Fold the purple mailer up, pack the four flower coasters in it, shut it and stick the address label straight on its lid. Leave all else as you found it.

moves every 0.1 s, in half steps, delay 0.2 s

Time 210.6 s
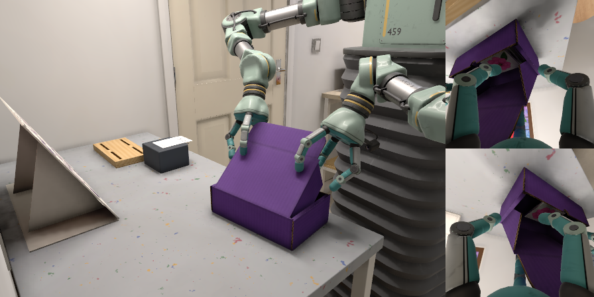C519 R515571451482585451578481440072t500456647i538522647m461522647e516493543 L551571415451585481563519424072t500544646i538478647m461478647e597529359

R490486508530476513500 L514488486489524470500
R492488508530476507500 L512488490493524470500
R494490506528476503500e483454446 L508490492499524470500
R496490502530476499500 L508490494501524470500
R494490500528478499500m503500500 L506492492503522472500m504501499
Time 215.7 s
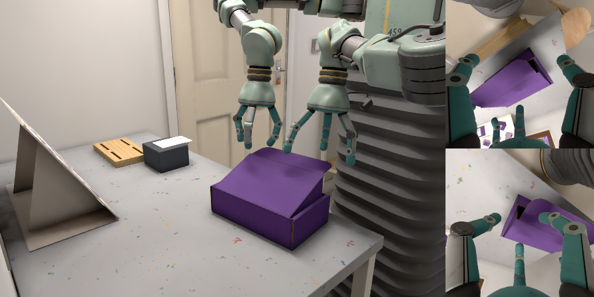C519 R517564451492599490562497422072t500456647i539522647m462522647e509472517 L554564432487598487556496417140t500577646i568460646m432461647e576513372

R432488410506524482500 L441490535498542494500
R436492407508524482500 L445490535498540494500e487522550
R454516397512528484500 L461492523498528496500
R473540391516532486500 L482494510
R492554392516530488500 L498496500500504500500
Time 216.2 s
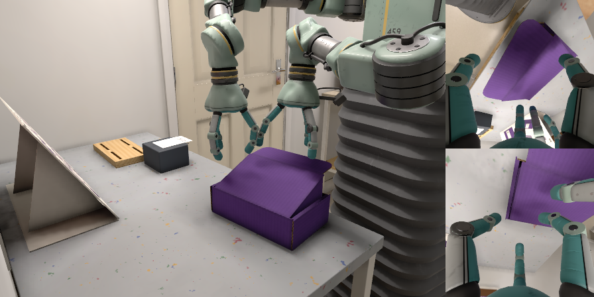C519 R502563431506600496545494411072t500456647i539522647m462522647e509474496 L540562440489599489529492404140t500578647i568461646m432461647e573515383

R498552400514528490500
R500552418512524492500
R505560452
R508570484
R508578506
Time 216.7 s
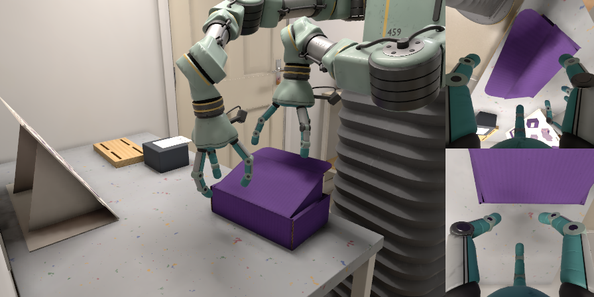C519 R501576410515599505527501404072t500456647i538522647m462522647e519490467 L540562440489599489527492404140t500578647i568461646m432461647e573516383

R506572510
R504546506
R504518502
hold
hold
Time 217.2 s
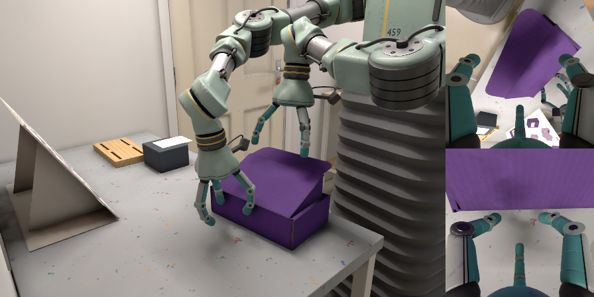C519 R502589411515599505526501403072t500456647i538522647m462522647e522500465 L540562440489599489527492404140t500578647i568461646m432461647e573516383

hold
hold
R510496508e498498498 L496522494
R516496514e492492506 L488544486
R516496514e492494506 L481544476
Re498500502 L479524474
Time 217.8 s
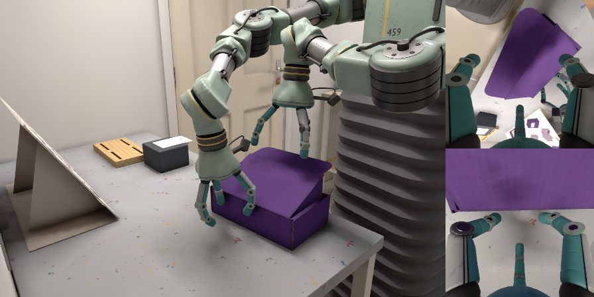C519 R503589412514599505526501404072t500456647i538522647m462522647e521498467 L539565439489599489527492404140t500578646i568461646m432461647e574519383

R506498504 L477506473
L477504475
L475516473496498506500
Ri502499499 L473528471490500510500i496502502
Ri502498499 L471536467486500514500i491505504
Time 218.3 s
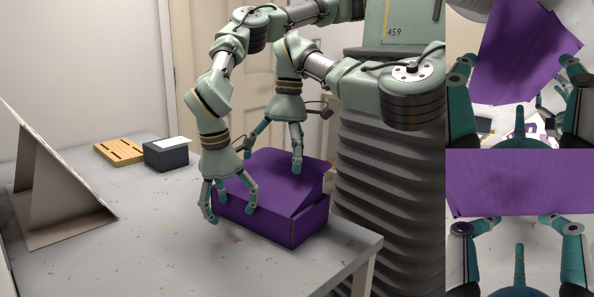C519 R503589413514599505526501403071t500456646i537523647m462522647e520497468 L534570434489599489527492404142t500578646i575457643m432461647e577524382

Rt500499500 L467530463486500514500i485508507
Ri504497500 L465516461486498514500i480511509
Rt500498500 L469504465486498514500i477512509e508514504
Ri505497501 L492492488494500508500i479511507
Ri505497501 L518484514502500498500i483509505
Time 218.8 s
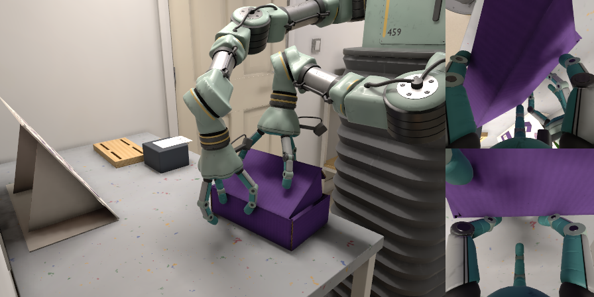C519 R503589412514599505526501403071t500457646i536523646m462522647e520498467 L527576427481596481528487405142t500578646i572459645m432461647e580529383

Ri506497501 L537476533512500490500
L541468541516500484500i492504503
Rt500499501 L541462541516500484500i496502502
Ri506498500 L539458539514500486500i499500501
Rt500501500 L529468527i502499500
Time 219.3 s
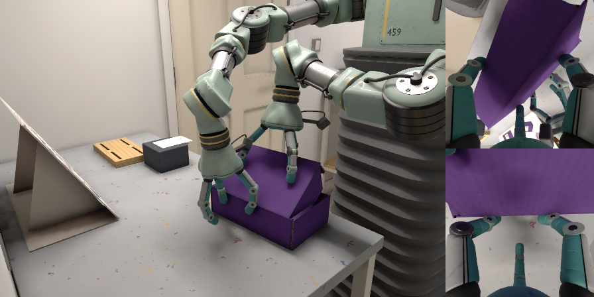C519 R503589413515599505526501403072t500455647i537521647m462522647e520497468 L532571432487598488527491404133t500578647i558466650m432461647e578526383

L516480516i508496498
Ri503500500 Li509495497
Ri502500500 L504496502
Li504498498
Ri501501500 L502496500502500498500t500493500i499501499m503501500
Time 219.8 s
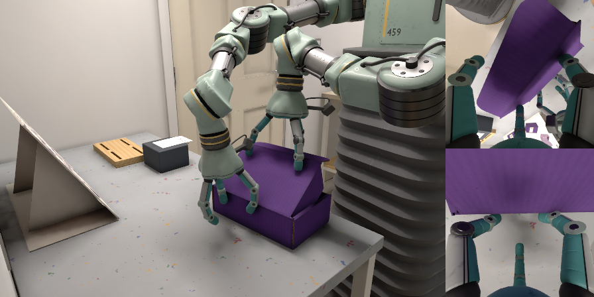C519 R504589413515599505526501403072t500456647i540520647m462522647e520498468 L536567436491599491527494404138t500578647i564463648m432461647e576522382

R506496504500500500500 L498488496510500492500t500486500i491505499m510505499e506508498
R508498508500502500500 L494480490518500484500i490506500m510505500
Ri501501500 L492476486523500477500t500491500i491506500m509505500
L492474486523502477500t500495500i490506500m510506500
R506498502 L494480490518502484500t500496500i490506500m510506500
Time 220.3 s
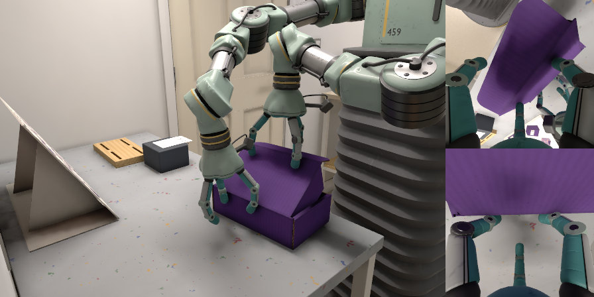C519 R504589413515599505525501403072t500456647i538523647m462522647e520497468 L535565435499600499526500404115t500565647i557467647m442467647e577522381

L498486494t500496500i491505500m509506500
Lt500494500i496502500m504502500
Ri502499501 L502494498t500492500i497502500m504502500
L502494498500500500500t500499501i494503500m506503500
Ri503499501 L500494498t500491500i481511497m519511497
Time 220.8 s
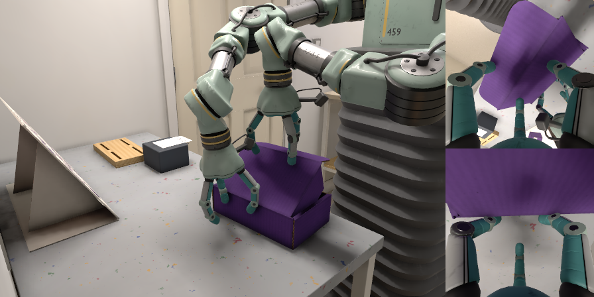C519 R504589413515599505525501403072t500456647i538523647m462522647e520497469 L534563434507600507526505403093t500556647i547473647m453473647e577520379

L500494498t500498500i500500499m500500499
Ri503498500 L500494498t500499499i502499500m498499500
L500494498502500498500t500501500i510494501m491495501
hold
Lt500499500
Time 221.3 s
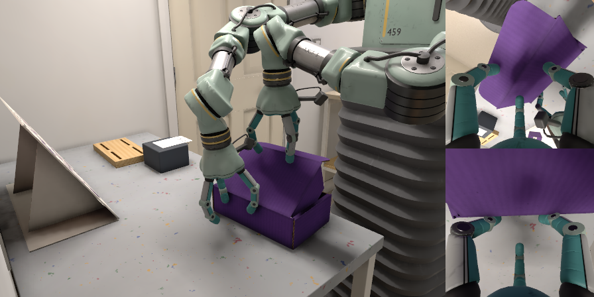C519 R504589413515599505525501403072t500456647i538523647m462522647e520497469 L533562433507599507526505403084t500553647i542476646m458476646e576519379

Ri503498499
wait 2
L500508498
L498520496
L496526494490500510500
L496524492480500518500e508526512
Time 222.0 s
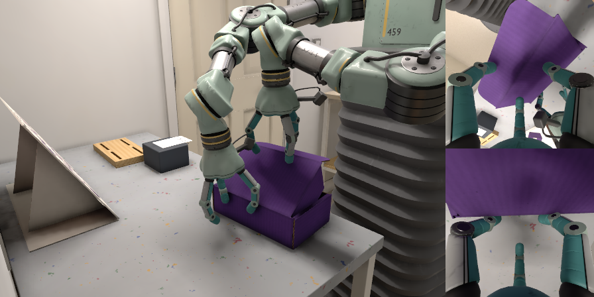C519 R504589413515599505525501403072t500456647i538522646m462522647e520497469 L533564433508599508526506404087t500552647i545474646m456474647e577521380

Ri503499501 L492520490479500523500
L488522484484498516500
L481520478494498506500i497502500
L479520474502500498500i495503500
L477516475508500492500i493504501
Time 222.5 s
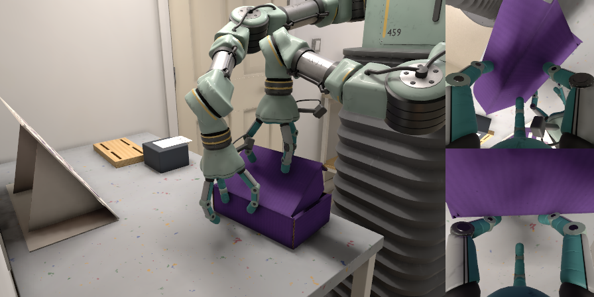C519 R504589414515599505525501403072t500456647i538522647m462522647e520497469 L530569430497600497526498403091t500552647i550471646m456474647e579525381

L481512478510500492500i490505501
Ri504499500 L488508484i488506501m499500500
Li486507500
Rt500499500 L498502490i484508500
Li483508500m499502500
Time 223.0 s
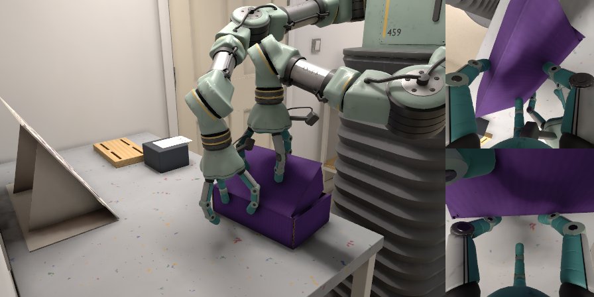C519 R504589413515599506524502403071t500457647i538522647m462522647e520497468 L527572427502600502525502403094t500552647i553470646m455473646e579527382

Li483508500
Li483508499m500503500
Li484508499
Li484507499
Lm500503501
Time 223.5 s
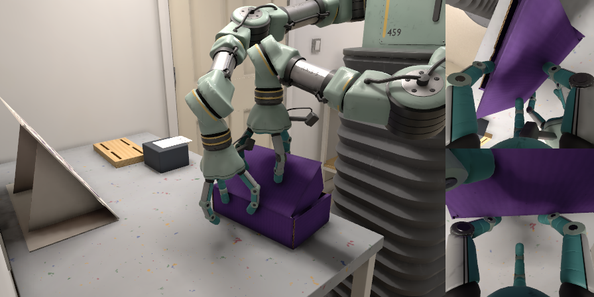C519 R504589413515599506524502403071t500456647i538522647m462522647e520497467 L527572427502600502525502403089t500552647i546474646m455473646e579527382

L498504490502496498500
L494508486504496496500i488504499
L492510484i489504499
Rt500499500i504500500 Li489503499m501503500
L500506490502496498500i490503500
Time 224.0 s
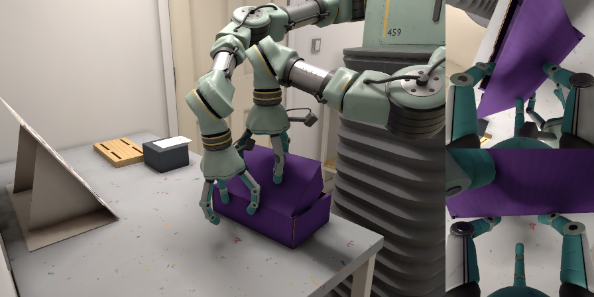C519 R504589413514599506524503403072t500456646i538521647m462522647e520497467 L526572427503600503525502403087t500552647i543476646m454474647e579527383

Ri505500500 Li492503500
L504502494i493503500m502502500
Li494502500
L506506496502498500500i495502500m502501500
L508512500504498498500i496502500m502501500
L512518504502498500500i497502500m502501500
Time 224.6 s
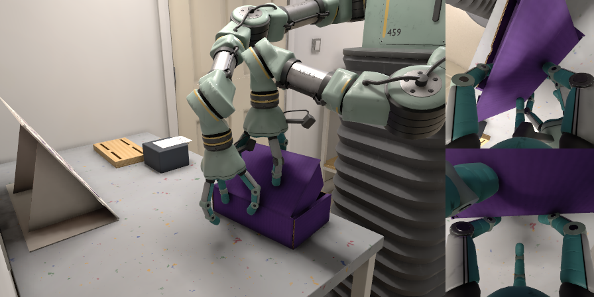C519 R504589413514599506524503403072t500456646i538522647m462522647e520497467 L525573426504600504526503403085t500552647i541475647m454475647e579527383

Ri504500500 L514524506494498506500m503500500
Rt500499501 L518528510484498516500i497501499e518532512
Ri504500500 L522530513475498523500e520536514
L526526517478500520500i496501499
Rt500499500i503500500 L524520515490500510500m504499501
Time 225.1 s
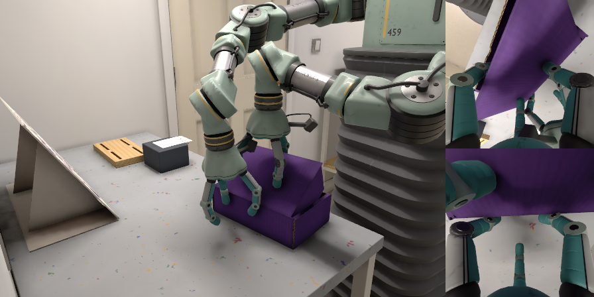C519 R505589413512599505523502403073t500456647i539522647m462522647e520496468 L527576427496600496526498404088t500552647i545474647m453475646e581530384

Rt500500499 L520512514
Rt500501499i500499500 L514508510i495503500m506499501
Ri499500500 Li495504500m507498501
Ri497500500 Lt500498500m508498501
Lm509497501
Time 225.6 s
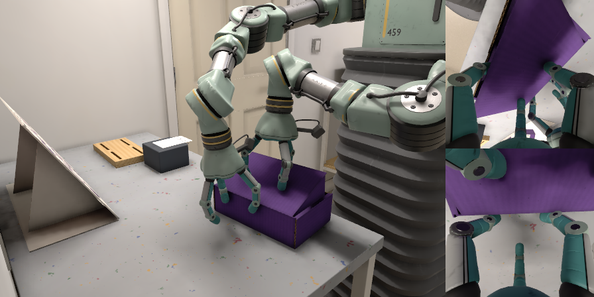C519 R504589414515599505525501403074t500456646i541522647m462522647e520497469 L529578429490599491526494404092t500554646i546472647m452476646e582533385

Lt500497500i493505499
L516504512506500494500m510497500
L529504523508500492500i493506499m511496500
L535506529512500486500t500496501
L531510525518500482500m511497500
L520516520523500475500i491505500
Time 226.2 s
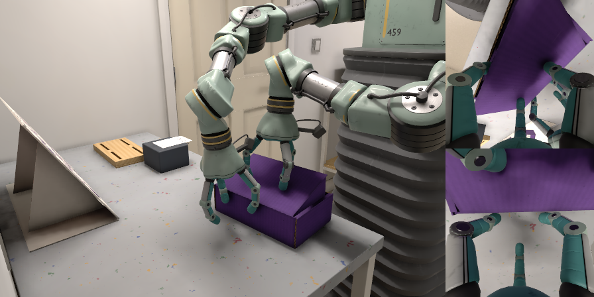C519 R504589413515599505525501403073t500456646i539522647m462522647e520497469 L531578431491599492527495404091t500554646i547474647m453475647e583533385

L514520512525500473500t500495500m511496500
L512522510523500477500i487507499
L512522510520500482500i483508499m512495500
L512520508t500493500i479510498m513495500
R502496502 Lt500498500i494503499m507498500
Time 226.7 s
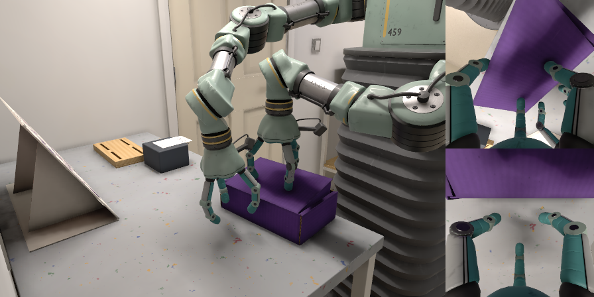C519 R504589413515599505525501403073t500456646i539522647m462522647e520497469 L534580434504600504526503404092t500553647i551472647m456473646e583534385

Li505497501m497502501
Li508495501m492503500
Lt500499500i507496501m492501500
Lm491502500
R502496500t500504500i496498500m504498500 L504496502t500495500i496503500m501506500
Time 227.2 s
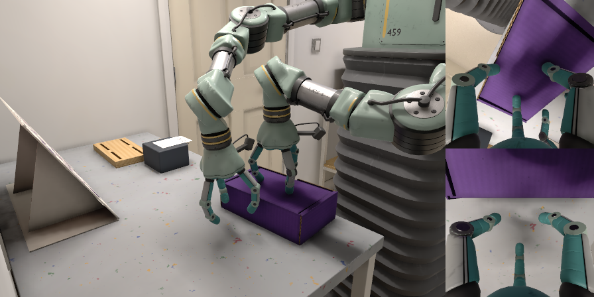C519 R504589414515599505525501403073t500456646i539522647m462522647e520497469 L534582434507599508526505404082t500550647i542475647m461472647e583535385

R494486492t500512500i490494500m511494500 L504476502t500488500i490506500m509509500e494492500
R486470486i490494500 L506454496t500488500i490506500m509508500
R474434489t500512500i489494500m511494500 L515446464502496502500t500488500i490506500m510506500
R470406497500498502500t500512500i489494500m511494500 L528456423500492504500t500490500i489506500m509505500
R474404509500488510500t500511500i489494500m510494500e484432512 L538468395502490506500t500491498i489506497m511506497e550492403
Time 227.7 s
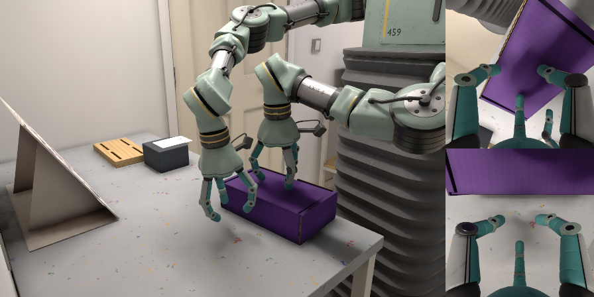C519 R502586412515599505525501403052t500467646i530517647m471517647e520496467 L535577434508599509527506404064t500539647i536480647m466480647e583532382

R490424516500476520500t500505498i493496497m507496497 L541472387502490508500t500497500i498501500m502501500e562496403
R499450530503466528500t500502500i498499500m503498500 L541472387502492508500t500496499i495503499m504502499e568496408
R499468542503464530500t500504499i495497498m506497498 L540474393500492508500t500490497i488507496m511507496e564490417
R497482554503464530500t500511496i487492494m513492494 L528480427500494504500t500498500i497502500m503502500e545492445
R493492564501464530500t500501500i499499500m501499500 L515490464t500503502i503498502m498499502
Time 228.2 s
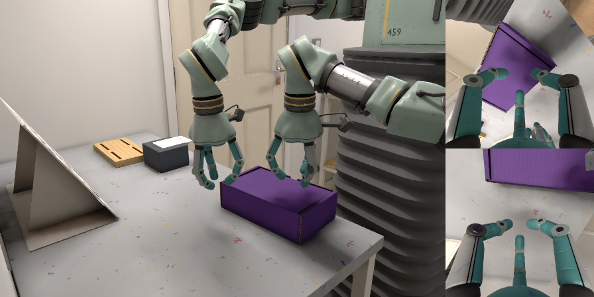C519 R498571414505600506536504407028t500477645i519511645m482511645e517482471 L541571414502599510532509406045t500530646i527485646m474485646e592530365

R492500572501464530500t500505499i494496498m506496498e479480560 Lt500506502i507496503
R490504578501464528500t500494503i507504504m493504504e478500573 L500498502
R492508582503464528500t500496502e478514581
R492510584501464530500 Lm499499500
R492512586501464530500m497502501e482524592
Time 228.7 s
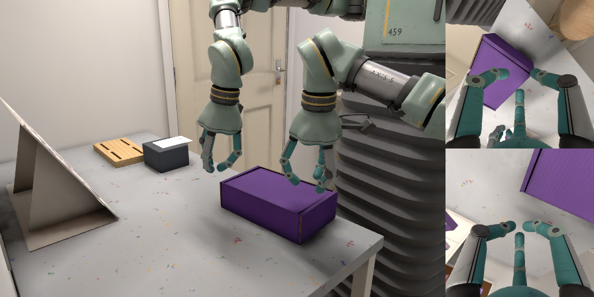C519 R495570429478597505560517422017t500482645i514508645m487507645e511475488 L544569404500599510535510407043t500530646i526485647m475486647e598529357

R492514590501464530500e488534596
R492516592503464530500e492544604 Le496502502
R490518596503464530500e499552614
R490516598501464530500e507552620
R490514598501464530500e517556630
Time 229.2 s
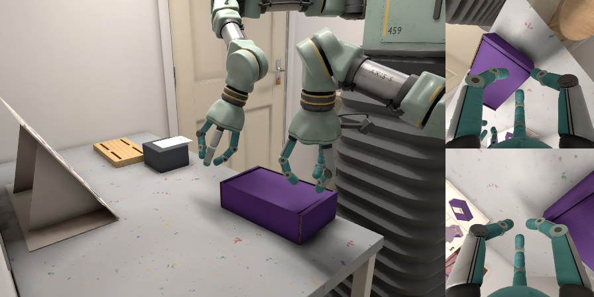C519 R492573448457590497573533440026t500479647i518510646m482510646e508482510 L545570404500599510535509407044t500530646i526485647m474485647e598529357

R492514600501464532500e527554635
R492514602501464532500e537548633
R490514604501464532500e549542639
R490514604501464530500e561536639
R490512604501464530500e573532636
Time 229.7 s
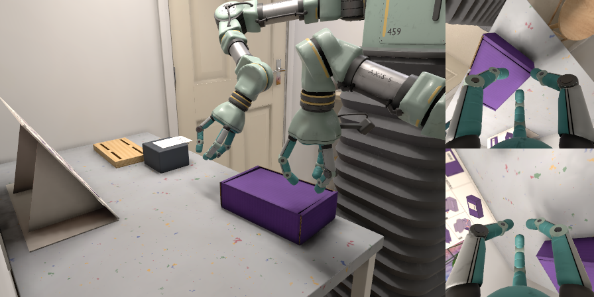C519 R489576467441579485577549459026t500479647i518510646m482510646e512491534 L544569404500599510535509407044t500530646i526485647m474485647e598529357

R492510604501464530500e577518624
R492508602501464532500
R492508602501464532500
R492508600501464532500
R490508598501464532500
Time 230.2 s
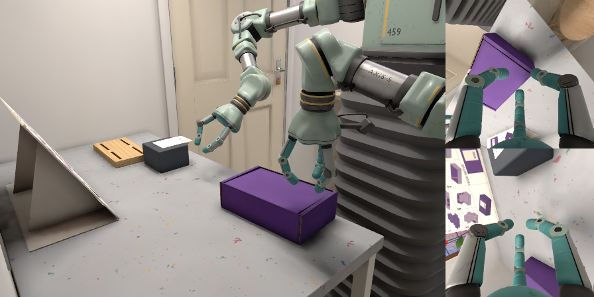C519 R486579492431564466571568482026t500479647i519510646m482510646e531496567 L544569405500599510535509407044t500530646i526485647m474485647e598529357

R490506596501464530500
R490506592503464530500
R490506586503464530500
R490508580503462530500
R486508570501462530500
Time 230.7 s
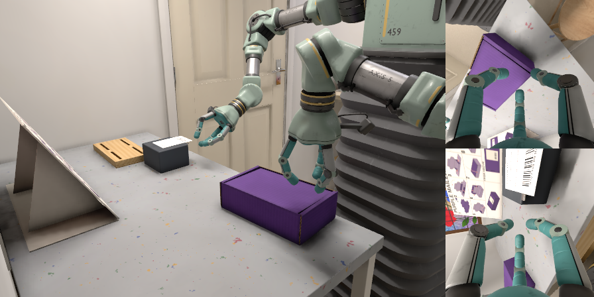C519 R483581513429548448556583500026t500479647i519510646m482510646e543494580 L544569404500599510535509407044t500530646i526485647m474485647e598529357

R483510558501462530500
R477512533501462530500
R470514509501464528500
R476510495500474520500
R488504492
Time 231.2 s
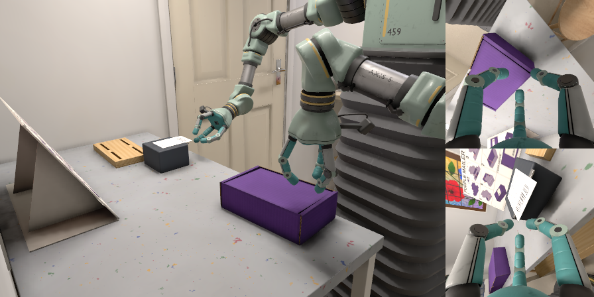C519 R480583526436535431536592513026t500479647i519510646m482510646e543498578 L544569405500599510535509407044t500530646i526485647m474485647e598529357

hold
R502496498500500502500
hold
hold
hold
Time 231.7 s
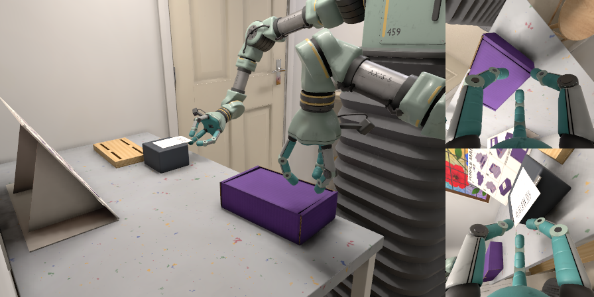C519 R476585525442529424526595517026t500479647i519510646m482510646e539503574 L544569404500599510535509407044t500530646i526485647m474485647e599529357

hold
hold
R504494496 L504498498
hold
hold
hold
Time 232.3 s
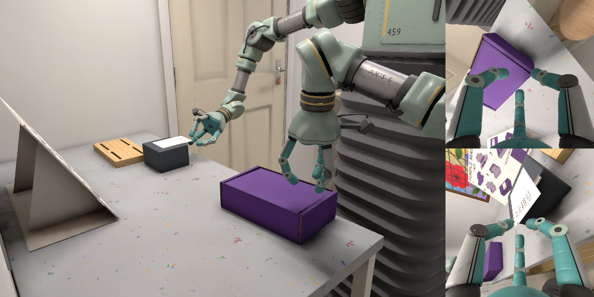C519 R476585525442529424526595517026t500479647i519510646m482510646e539503574 L544569404500600510535509407044t500530646i526485647m474485647e599529357

R495496522500494500500
R489498546500488500500
R484498566500484500500
R485498564500482500500
R491496544
R498496520
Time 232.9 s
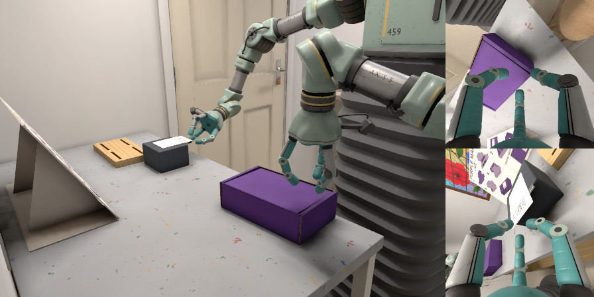C519 R475585531446529421525595518026t500479647i519510646m482510646e539505573 L544569404500599510535509407044t500530646i526485647m474485647e599529357

hold
hold
hold
R490496482t500504500i497498500m503498500
R479496464t500505500i496498500m504498500
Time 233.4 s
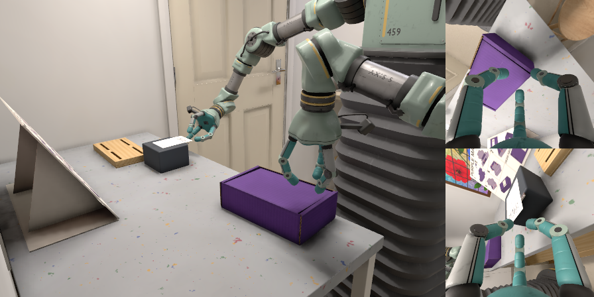C519 R473585537450529418524595519026t500479647i519510646m482510646e538508571 L544569404500599510535509407044t500530646i526485647m474485647e599529357

R475496455500498500500t500505500i496498500m504498500
R479496460t500505500i496498500m504498500
R487494472t500505500i496498500m504498500
R494494482t500505500i496498500m504497500
R498492490t500505500i496498500m504497500
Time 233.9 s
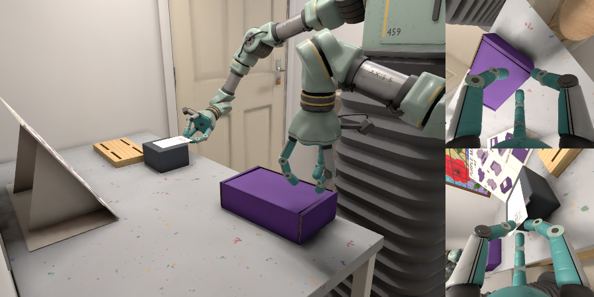C519 R469585530451529418524595519015t500486647i514508647m487508647e536508568 L544569404500599510535509407044t500530646i526485647m474485647e599529357

Rt500505500i496498500m504497500
Rt500501500i495497500m505497500
R500494496t500499500i495497500
R500494496i495497500m507496499
Rt500503498i498499498m505497497
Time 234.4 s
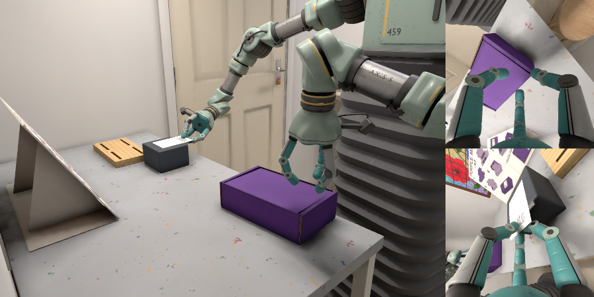C519 R468584529451529418524595519005t500490647i508505647m490506648e535508568 L545569404500600510535509407044t500530646i526485647m474485647e599529357

Rt500507497i495497496m508496495
Rt500510495i491495493m511494492
Rt500510496i490494494m512493493
Rt500509496i491494494m511493493
hold
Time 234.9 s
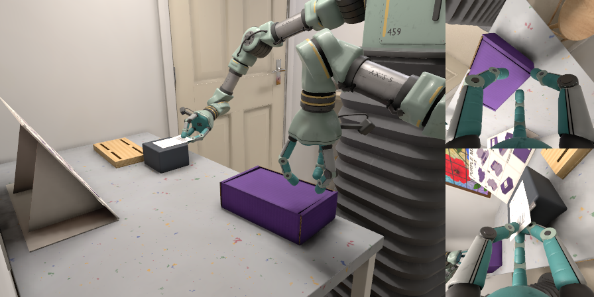C519 R468584528451529418524595519000t500492646i505504646m494504647e535508568 L544569404500599510535509407044t500530646i526485647m474485647e599529357

R502494500
R504484502 L500496496
R506470504 L498496494
R510450512
R518432514
R536424489500500502500
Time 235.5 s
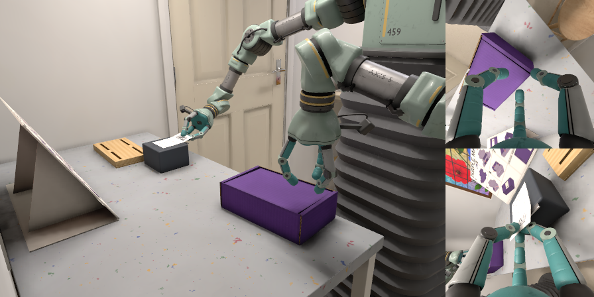C519 R468580529451529418524595519000t500492646i505504646m494504646e536504571 L544569404500599510535509407044t500530646i526485647m474485647e598529357

R553428453500500504500
R570448418500500504500
R582470402498500506500
R588492396498500506500
R590502396498500506500
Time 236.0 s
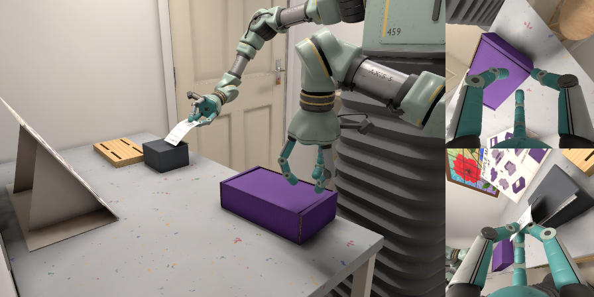C519 R477568521449528419523595519000t500492646i505504646m494504646e543493580 L544569404500600510535509407044t500530646i526485647m474485647e599529357

R590502398498498506500
R590494400498494504500
R588482400500492502500
R584470398502492500500
R580468396502492498500
